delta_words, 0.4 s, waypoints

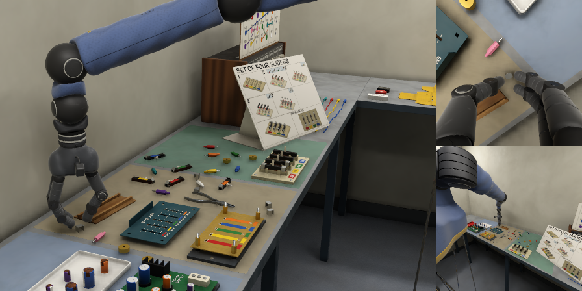R -317 578 1180, 1 100 0, -94 1 -35, 18, tips 0 -21 177, 15 19 178, -15 20 179. Base. Camera 1465, 1 32 95, 100 -2 0

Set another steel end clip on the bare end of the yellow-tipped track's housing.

R down 14 away 1 ccw 1 open 1t500500500i500500500m500500500 B500500500
